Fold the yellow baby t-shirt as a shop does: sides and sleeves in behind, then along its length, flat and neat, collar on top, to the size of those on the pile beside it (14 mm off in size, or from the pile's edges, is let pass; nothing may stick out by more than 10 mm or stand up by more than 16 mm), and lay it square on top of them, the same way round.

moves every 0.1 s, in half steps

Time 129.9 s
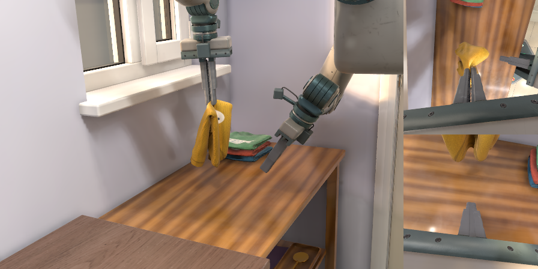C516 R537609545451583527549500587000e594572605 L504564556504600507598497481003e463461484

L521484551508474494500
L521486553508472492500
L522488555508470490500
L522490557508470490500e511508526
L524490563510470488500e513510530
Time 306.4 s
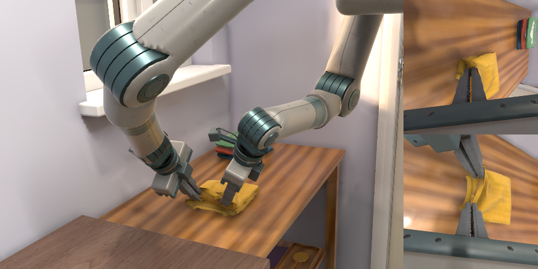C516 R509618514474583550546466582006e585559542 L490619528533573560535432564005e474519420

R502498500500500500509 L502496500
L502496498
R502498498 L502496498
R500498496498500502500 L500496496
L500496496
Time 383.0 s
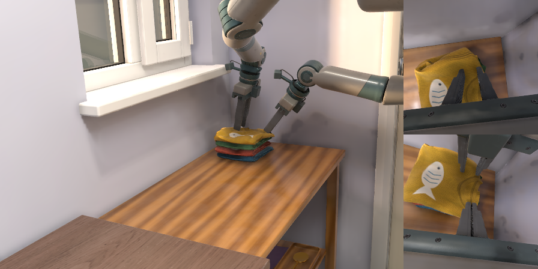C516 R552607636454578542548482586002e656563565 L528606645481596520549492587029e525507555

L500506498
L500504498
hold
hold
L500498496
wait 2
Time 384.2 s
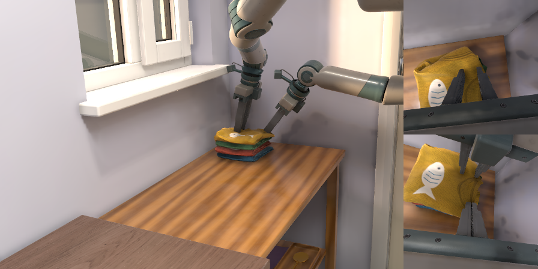C516 R552607636454578542548483586002e656563565 L528608645479596515549497587029e532507558

L500502498500500500497
L502502500502500500497
L502502502502500500496
L504502502
L504500502500500498496
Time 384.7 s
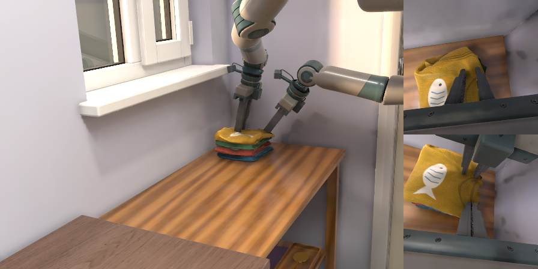C516 R552607636454578542548482586002e656563565 L528609646478596515549497587019e534507559

L504500504
L504500504502500498497
L504500502502500500500
L504500502502500500496
L504498502
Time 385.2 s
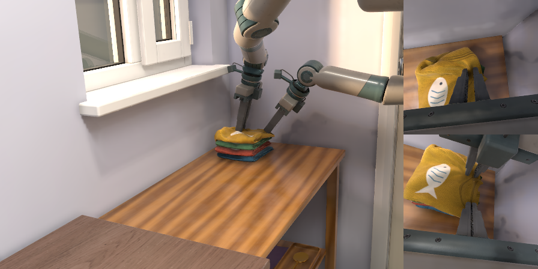C516 R552607636454578542548482586002e656563565 L529609647479597515549497587013e536507560

L504498502500500500497
L504498502
L504500502502500500497
L504500500502500500495
L502500498502500500504
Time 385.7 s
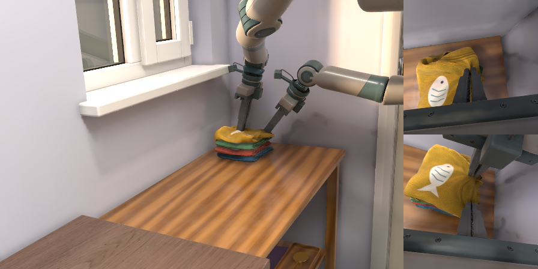C516 R552607636454578542548482586002e656563565 L529609648479596515549497587006e538507560

hold
L500500496500500500497
hold
hold
L502498496500500498503
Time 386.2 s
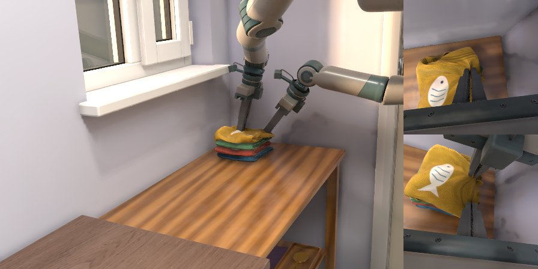C516 R552607636454578542548482586002e656563565 L529609648478596515549497587005e539507561

hold
L500498496502500498495
L500500496502500500500
hold
hold
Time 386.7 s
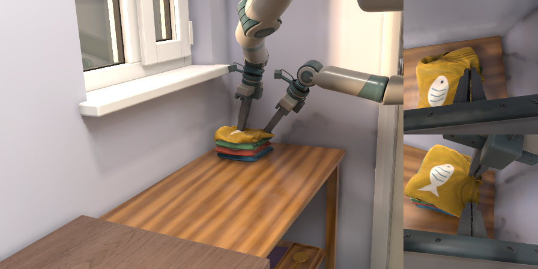C516 R552607636454578542548482586002e656563565 L529609648479596516549496587004e538507560

hold
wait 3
R500496496 L500494496
R500492496 L500490496
R500486496 L498484496502500500500
R498482496 L498480494
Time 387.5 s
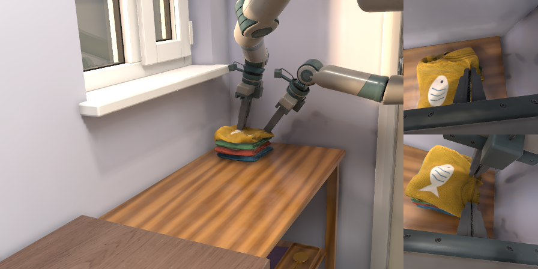C516 R552606636454579542548483586002e656563565 L530607648479596516549496587004e536507560

R498476494 L498476494504500500500
R496474492 L496474492504500498500
R496470490 L496470492506500498500
R496468490502500498500 L496468488
R494464488 L496466488506500498500
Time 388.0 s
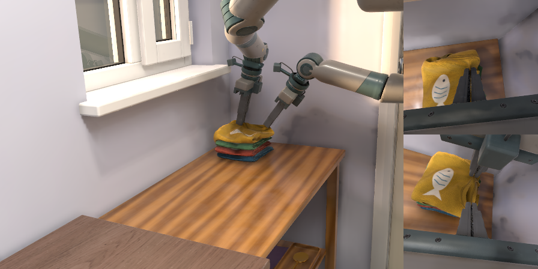C516 R551602635454579542548482586002e655563565 L529603647479596519549493587004e527505557

R492462486 L494464486506500498500
R492460484502500500500 L492460484506500496500
R491456482502500500500 L493458480506500496500
R487450476502500498500 L489452476506500496500
R483444468504500498500 L485450470508500494500e431488462
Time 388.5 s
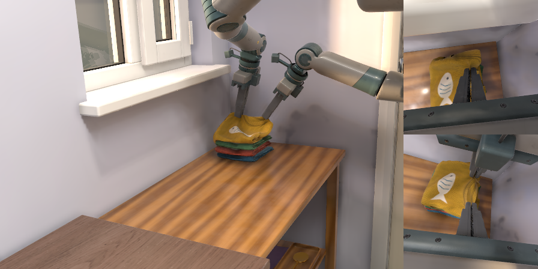C516 R549592631455578543548481586002e653563564 L527594644481595524549488586004e515502552

R477442459 L479446461508500494500
R473442451504500498500 L475446455508500494500
R471446447504500498500 L473448451508500494500
R472452445504500498500 L473456447508500494500
R472462443504500498500 L473464447510500494500
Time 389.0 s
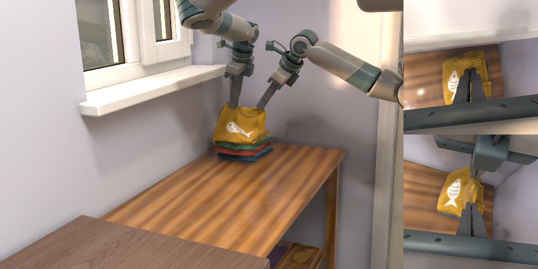C516 R544583623456578545548478585002e646563560 L523585636485594529548481585004e498498542

R470468441504500498500 L472470445510500494500
R468474439504500496500 L470476443510500494500
R466478437504500496500 L470478441508500494500
R466482437504500496500 L470482441508500494500
R468486437506500498500 L470486441508500494500
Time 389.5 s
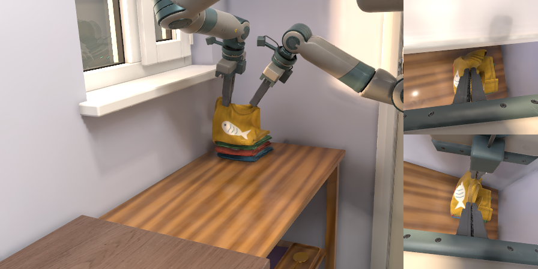C516 R538577611458577547547475584002e638563552 L516580625488593536548473584004e485497527

R468492439504500498500 L470492443508500494500
R470496441504500498500e475494471 L472496445508500494500
R470504445504500498500e480496491 L473502447508500494500
R473510447e490498510 L475510451508500496500
R475518449e492498508 L477518453506500496500
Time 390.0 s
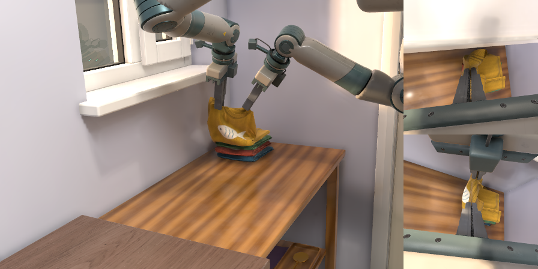C516 R531577599459576550547471583002e633562547 L510579613492591541546467582004e477498513

R477524453502500500500e492498498 L477524457506500496500
R477528455e492498502 L479526459506500496500
R479530457502500498500e492500514 L481528459506500496500
R481528463e494500516 L485528464506500496500
R485528468 L485528468506500496500
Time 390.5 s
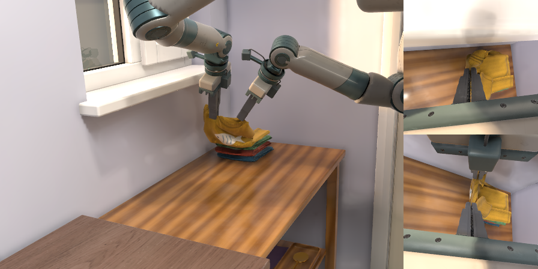C516 R525583589460576551547469583002e632562549 L505585604494589546545462580004e474501501

R487526474 L489526474
R491522476500498500500 L491522478504500498500
R494514484 L494512486
L498506492502500500500
hold
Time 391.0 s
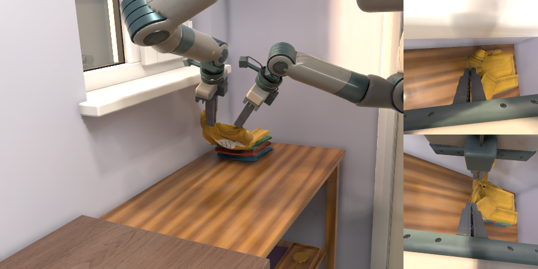C516 R523587585460576551546469583002e632561547 L503589601495588547545459580004e473503495

R502500500
hold
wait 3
R504498500 L504498502
L504500504
hold
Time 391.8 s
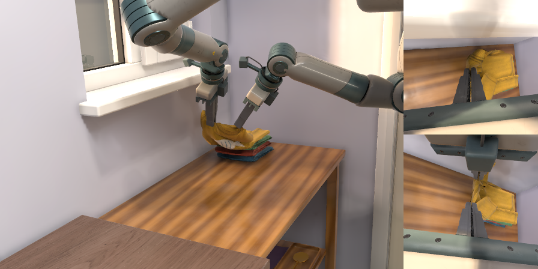C516 R523587585459576550546469583002e632561547 L503589601495588548545459580004e473503495

R504498500 L504498502
hold
R504498500
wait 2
R502502496e498500508 L502502494
R500506490e498500516 L500506490
R498512484e497500520 L498512484502500498500
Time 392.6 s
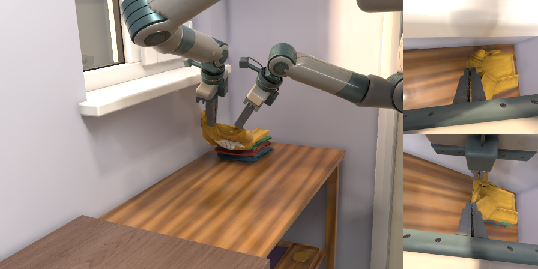C516 R523588585459576551546469583002e632562548 L503590601495588547545459580004e473503495

R499514480498500500500e497500518 L499514480
R499518478496502502500e498500508 L499516476502500496500
R499518474 L499516472500502496500
R499520472496500502500 L499520470500502496500
R499522468496500500500 L499520468500502496500
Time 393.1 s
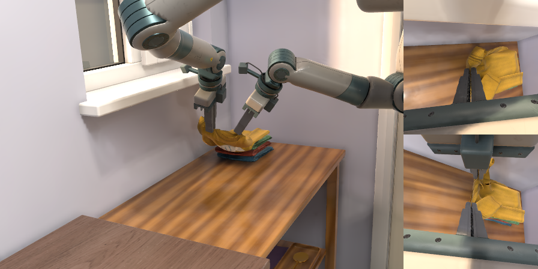C516 R522592580459577549547471583002e632562549 L502593596498588548545458579004e473505490

R499524464494500500500 L501524466
R499526460e498498498 L499524462500502496500
R501526458494500502500e500500514 L501526460500502494500
R503528458494500502500e500500514 L501526456500502494500
R503528456492500500500 L503526454500502494500
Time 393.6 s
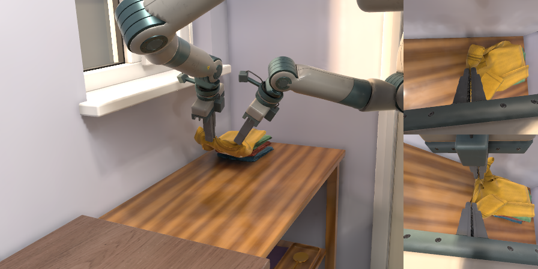C516 R522597572459578547547474584002e633562548 L501599588501588548544456578004e472506483

R505530454492500500500 L505526452498502496500
R505530448492500500500e498500492 L507528450498502496500
R510530446492502500500e500500506 L510530446496504494500
R512532446492502500500e500500504 L512532444496504494500
R516532444492502500500e504500490 L514532442496504494500
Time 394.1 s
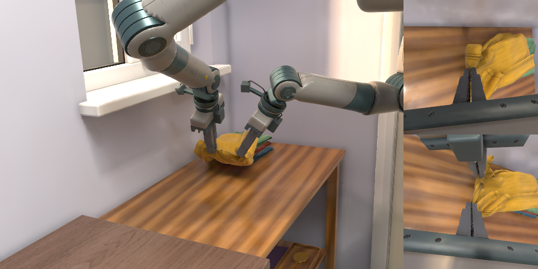C516 R523604562460581543548479585002e633562547 L502605578505588546544456578004e472507476

R518532440490500498500e507500478 L518532442496504494500
R518530438490500498500e504500486 L520528441496504494500
R518526440490500498500e502500500 L518526440496504494500
R520524443492500500500e502500500 L520524443496504492500
R520522447492500500500 L518520446
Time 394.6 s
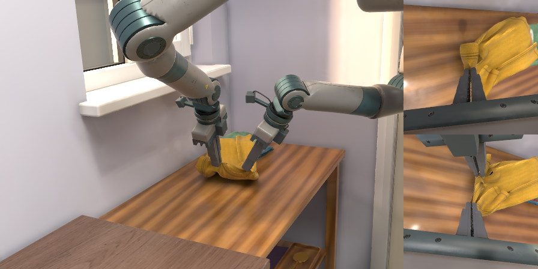C516 R526610550461584538548483586002e635562545 L505612566510589544544456578004e472508468

R519520449492500498500 L519516449496504494500
R519516451492502498500 L519514451496504494500
R517512452e500500492 L519512453
R517510456494500500500e498502508 L517512456498502494500
R517510458494500500500e498502512 L517510458498502494500
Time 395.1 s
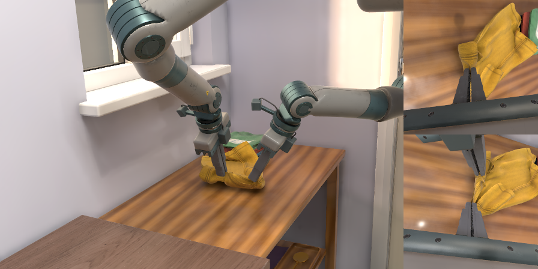C516 R529614540462586535549487586002e636562542 L509615555515590542544456578004e472507462

R517510462 L515508460496502494500
R517508464494500500500 L517506462496504494500
R517506466 L517504466
R515504468496500500500 L517504470498502496500
R515504472496500498500e500498492 L515502472498502496500
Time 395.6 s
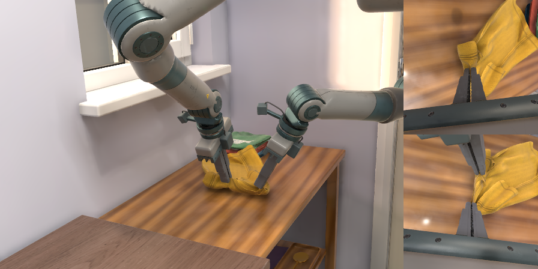C516 R532616532462587531549490587002e638562541 L512617548519590539544456578004e472506458

R513502474e496498502 L513502476
R511502480e496500506 L511500478
R510500484498500500500 L511500482498502498500
R508500488
L506498494
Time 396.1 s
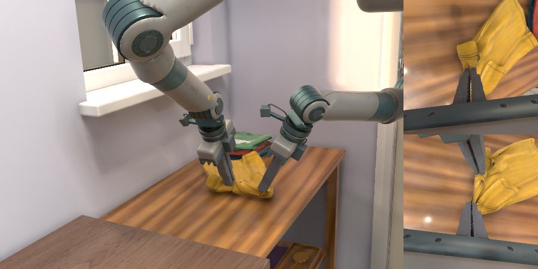C516 R534616528463588530548491587002e638562540 L513617544521590538544456578004e472506456

hold
hold
hold
Re489500518
Re477500545
R502498500e462498573
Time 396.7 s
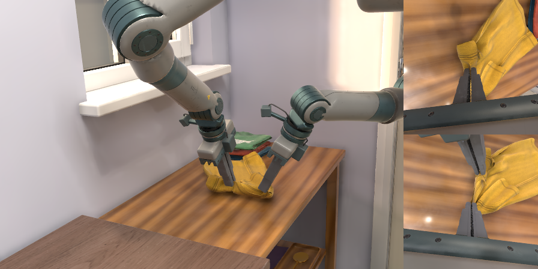C516 R534616528463588530549491587002e637562543 L514617543522590538544457578004e472505456

Re452494587
Re443488588
Re442482586
Re438478582 L502498500502500500500
Re436474578
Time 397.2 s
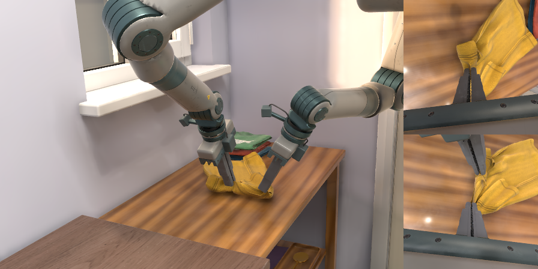C516 R534616528462587531549491587002e626560560 L514617544522590538544457578004e472505456

Re432470572
Re430466568
Re428460564
Re432460554
R502500496496500500500 L502498494
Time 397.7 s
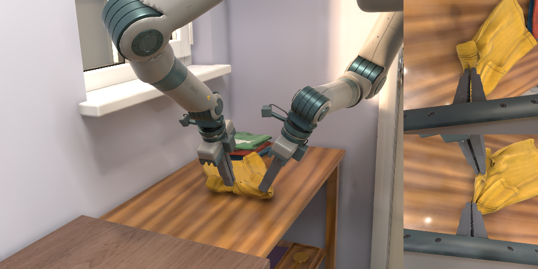C516 R534616528462587530548491587002e612553574 L514617544522590538544456578004e472505456

R500500492494500500500e474484517 L500498490
R498502486494500502500 L498500484502500498500
R495500482494500504500 L497500482
R493502478492500506500 L495500478504500498500
R491502476490500506500 L493500476
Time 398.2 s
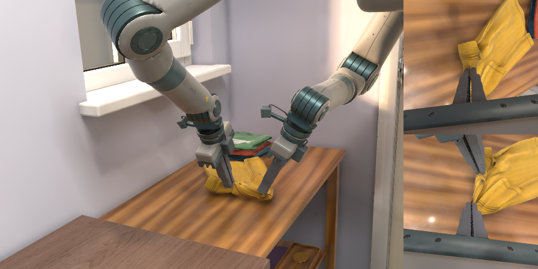C516 R533617525461588527549495587002e609551575 L513618541522589539544455578004e472504453

R491502474490500506500 L493502472504500498500
R491502472490500506500 L491502472504500498500
R491504470488500508500 L491504468504500498500
R489504468488500508500 L489502468504500498500
R487504468488500508500e498502492 L489504466504500496500
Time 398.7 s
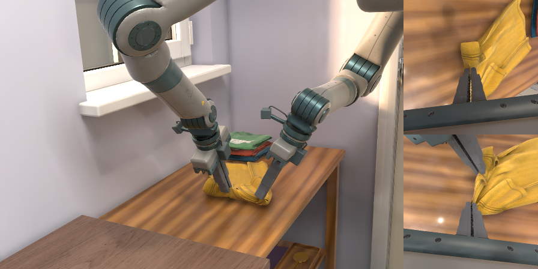C516 R531618519458588520549503587002e611552573 L510619535523588542543452576004e472502448

R487504466488500508500 L489502468506500496500
R487506466488500508500 L489504468506500496500
R485506464486500508500 L487504468506500498500
R485504466486500508500 L487504468506500498500
R485504466488500508500 L489504470506500498500
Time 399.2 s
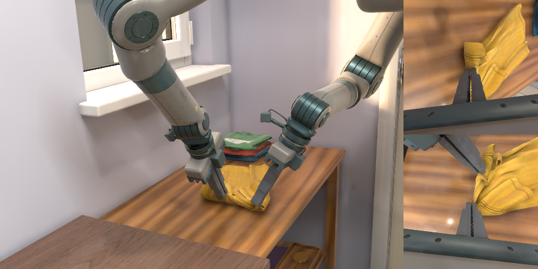C516 R527619512453588513549513586002e611553570 L507620528525586545542448574004e472499444

R487504468488500508500 L489502470504500496500
R487506468488500506500e494500490 L489502472504500496500
R487506470490500506500e488496496 L489504472504500496500
R489506472490500506500e482492499 L491504474504500498500
R489504476492498506500e482490501 L493504478504500498500
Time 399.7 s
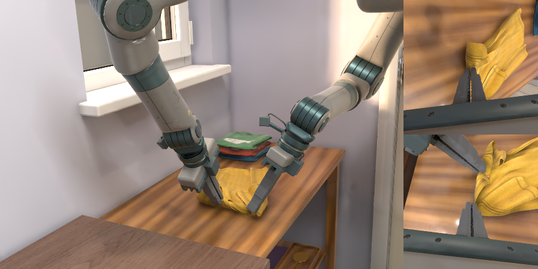C516 R524621506450586507548522585002e610553568 L504621522527583548541445573004e470495444

R491502478492498506500e480488503 L495502480504500498500
R493502480492500504500e480488503 L494502484
R494502484494500502500e480490503 L494500486
Re486492504 L498500490502500500500
hold
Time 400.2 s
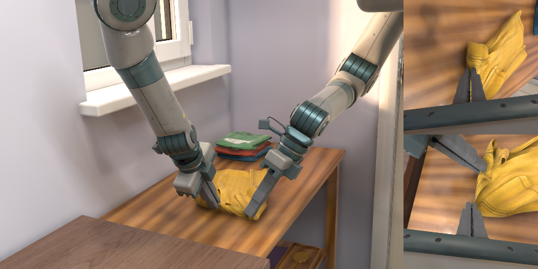C516 R522622502448585502547527584002e606551569 L502622518528582549540443572004e468492447

hold
hold
hold
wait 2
L506498502
hold
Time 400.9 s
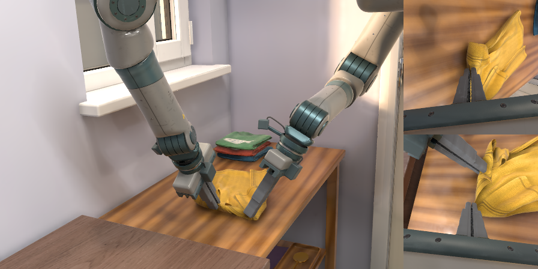C516 R522622502448585502547527584002e606551569 L502622518528582550540443571004e468492446

hold
hold
R502500500498500502512 L504498500500500500512
hold
hold
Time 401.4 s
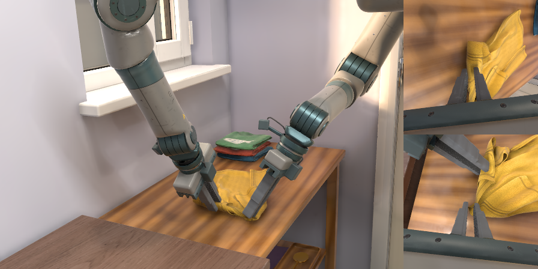C516 R522622502447585502547527584014e606551569 L502622518528582550540443571016e468492446

R502498498 L504496498
hold
R500498496 L502496496
R500498496 L502496496
R500498496498500502500e490494502 L500496494
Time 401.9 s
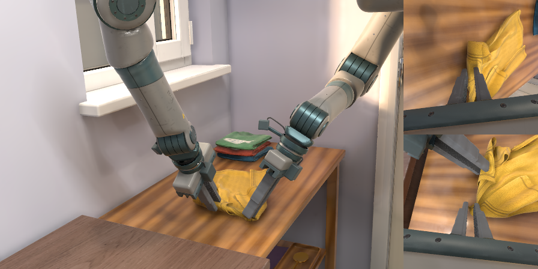C516 R522622501447585501547528584014e606551569 L502621518528582550540443571016e468492446

R500498494e486492506 L500498494
R498498492496500502500e486492506 L498498492
R494498488494500502500e490496500 L494498490
R494498486492500504500e490496500 L490496488498500502500
R492498484492500504500e488492502 L490496484
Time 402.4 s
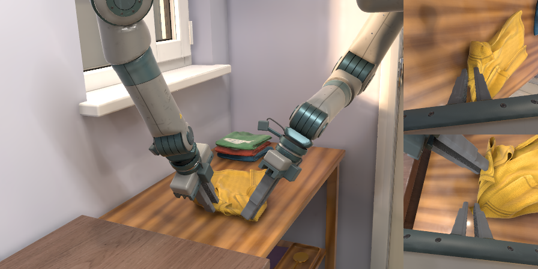C516 R520622499446584498547532583014e604550569 L500621516528582550540443572016e467490447

R494496484494500504500e488494502 L490496484496500502500
R494492488494500504500e492496500 L491498482496500502500
R496486490e496498500 L489498482496500502500
R496480492496500504500 L491496480496500504500
R498476492496500504500 L488494484494500504500
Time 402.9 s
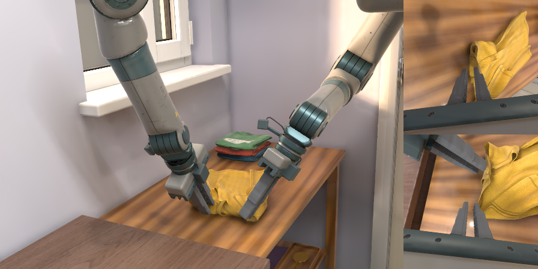C516 R519620497444582495546536581014e603549570 L497621512527584547541446573016e466488447

R500472494e508504500 L492494484494500504500
R502470496 L492490490492500506500
R502470502 L496488494492502506500
R504468508500500500500 L498482498490506510500
R506466514500500498500 L496474500490510512500
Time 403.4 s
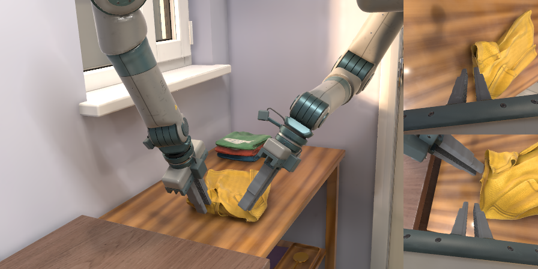C516 R519614497443582494545537581014e604550571 L495619510524588542545452575016e467486443

R507464520502500496500 L496466500488512514500
R509464526502498496500 L494460502488516516500e503484476
R511462530504498496500 L494454502485518518500e503484476
R513460534504498494500 L494450502485522520500e503484480
R515456538506500494500 L494444504483524520500e496478492
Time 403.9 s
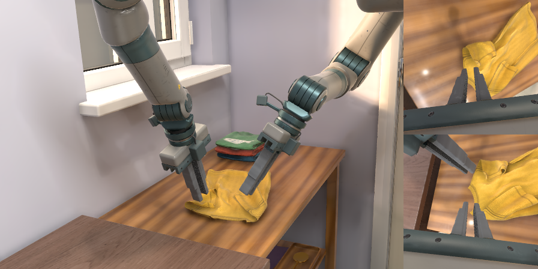C516 R520607502445584495546534582014e603548576 L494612510518593532557464574016e468483437

R515458540506500492500 L494444506483524520500e492476508
R513470530 L496458504488518514500
R507482518
hold
hold
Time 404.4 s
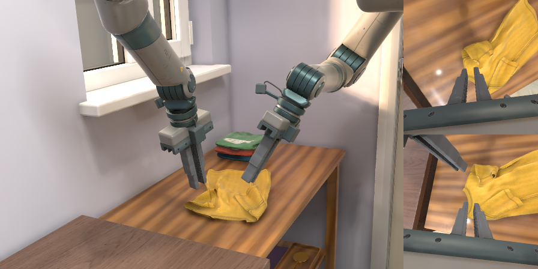C516 R522602508448586497547531583014e602546581 L493604511513597523568475569016e467479438

hold
L502496500
hold
R502496508498502498500 L504496502500502502500
R502494514496504498500 L508496502
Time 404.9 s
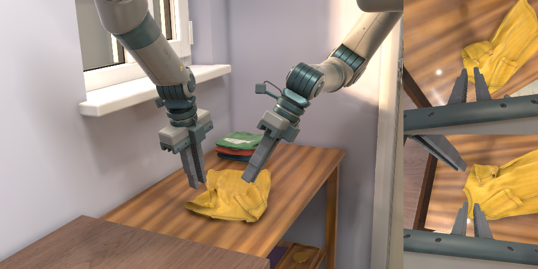C516 R522602508449586497547531582014e602546581 L493604511513597523568475568016e467479438

R501492524496508496500 L510494504500504502500
R501492528494510494503 L510494506500504502503
R501492534494512492500e497492520 L512492506
R499492540492514492500 L514492508502504500500
R499492544492514490500 L516492508502506500500
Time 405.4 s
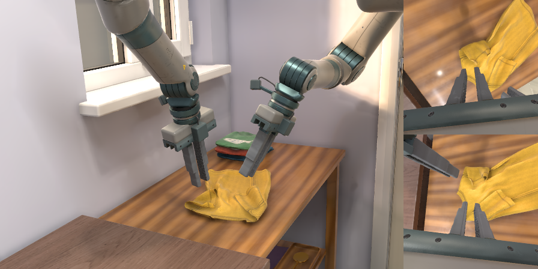C516 R522601514452588498554532578017e603545584 L494603512512597522570475567019e467480439

R499490546492516490500 L516492508
R499490548492518490500 L516492508500508502500
R497492552492520490503 L516490510500508502503
R496494554492522488500 L518492511500508502500
R494494558492522488505e497490520 L518492511502508502500
